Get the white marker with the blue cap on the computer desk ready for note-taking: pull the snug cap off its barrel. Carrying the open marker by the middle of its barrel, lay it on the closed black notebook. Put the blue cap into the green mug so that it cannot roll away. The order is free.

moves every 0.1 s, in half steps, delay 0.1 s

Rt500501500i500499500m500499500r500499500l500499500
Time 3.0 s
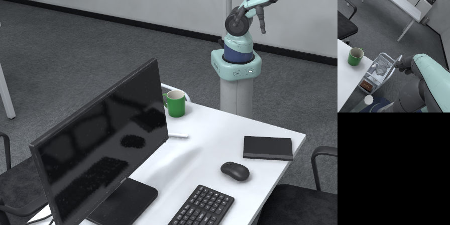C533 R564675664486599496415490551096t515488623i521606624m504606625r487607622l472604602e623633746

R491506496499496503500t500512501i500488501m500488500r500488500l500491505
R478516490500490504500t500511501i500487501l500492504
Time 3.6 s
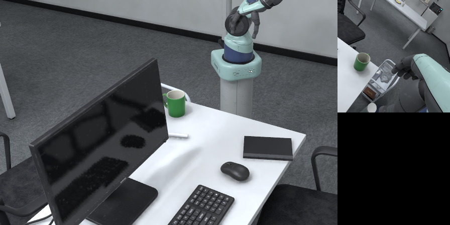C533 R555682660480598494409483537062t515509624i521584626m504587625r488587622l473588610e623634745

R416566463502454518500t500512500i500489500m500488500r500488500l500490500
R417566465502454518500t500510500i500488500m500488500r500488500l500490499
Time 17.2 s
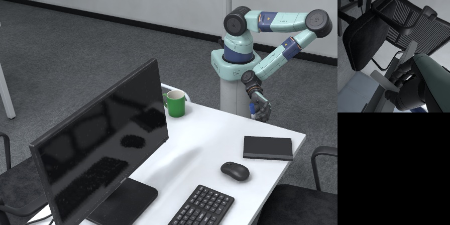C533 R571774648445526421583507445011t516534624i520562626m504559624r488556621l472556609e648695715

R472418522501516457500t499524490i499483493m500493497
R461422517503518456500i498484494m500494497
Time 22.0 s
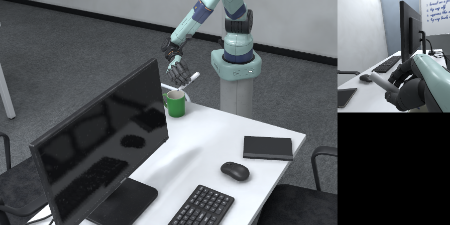C533 R504726658551555435454453424012t515533624i521560626m505559625r488558622l472556609e546641704

R518492496507500534500
hold
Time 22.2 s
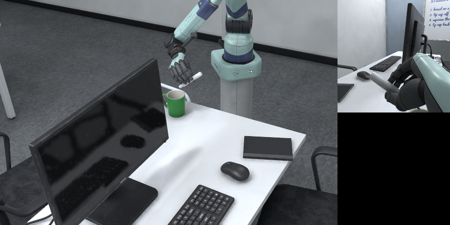C533 R505725658544563436460450423012t515533624i521560626m505559625r488558622l472556609e552638705

hold
Rt503523491i499485494m500494497r501497499
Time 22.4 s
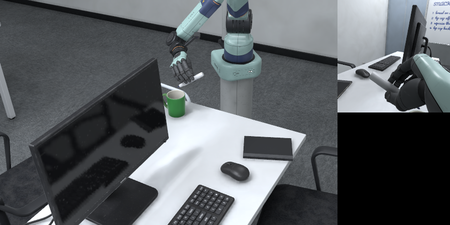C533 R506725657541566437463449423012t515533624i521560626m505559625r488558622l472556609e555636706

hold
hold
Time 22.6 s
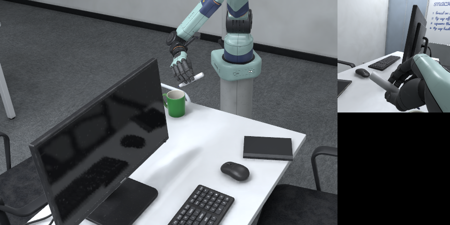C533 R506725657540566437463449423012t516533624i521560626m504559625r488557621l472556609e555636706

R514500484502496503500
R532500464505490508500
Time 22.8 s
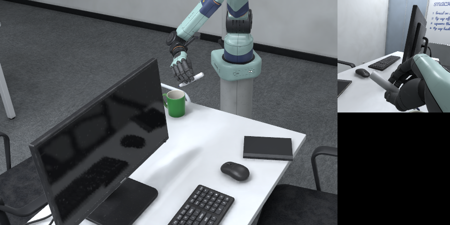C533 R506725657540566437463449423012t516533624i520561626m504559624r488557621l472556609e555636706

R559502435508480516500
R579506415511474521500e562498494
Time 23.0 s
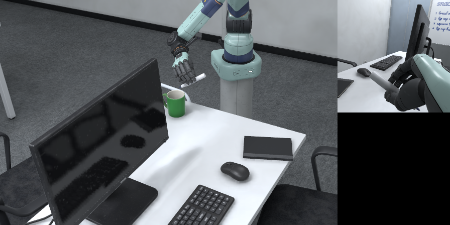C533 R509725654541568439467449421012t516533624i520561626m504559624r488557621l472556609e557636706

R593514403513470525500
R599520398514470527500
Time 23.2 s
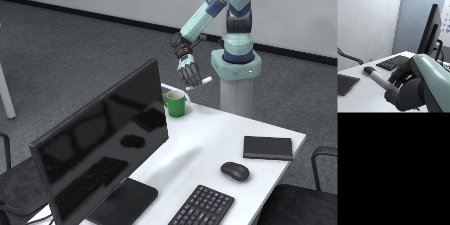C533 R515725647541572444476450417012t516533624i520561626m504559624r488557621l472556609e561635706

R601526397514472527500
R602530399515474524500e569516486
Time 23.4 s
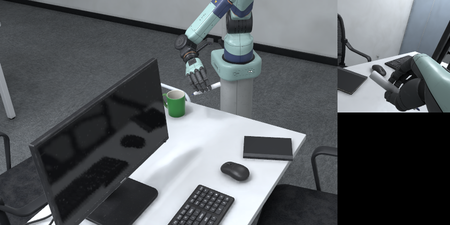C533 R523727639540578451487452413012t516533624i520561626m504559624r488557621l472556609e567636705

R603536401515476524500e568522481
R603540403518478524500e568528477
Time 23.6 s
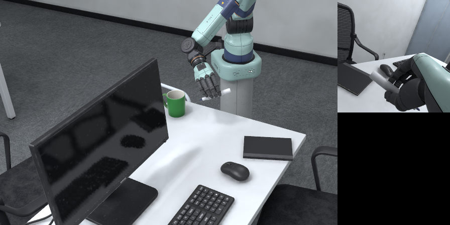C533 R532730631538582458497455411012t516533624i520561626m504559624r488557621l472556609e573636704

R601544405518478524500t501523492r500499500e565532476
R601548405518478524500e563538473
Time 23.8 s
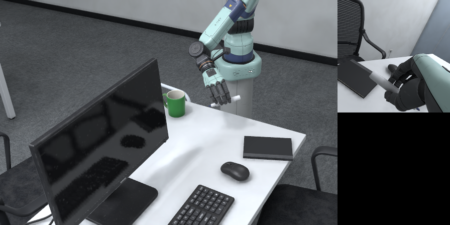C533 R540734623534587464506460409012t516533624i520561626m504559624r488557621l472556609e578639702

R599552406518478524500e561544469
R600556407520478525500e560552468
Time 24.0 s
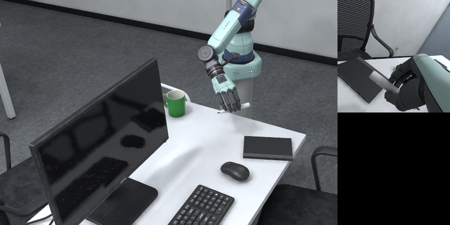C533 R550739614529592473517467407012t515533625i520560626m504559624r488558622l472556609e586644699

R598560408521480527500e559560463
R596566412525478529500e558570461
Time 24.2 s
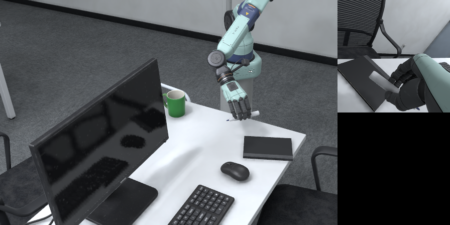C533 R558744606524595481525475407012t515533625i520560626m504559624r488558622l472556609e591648696

R587570420527478528500e554578457
R574572430527480528500
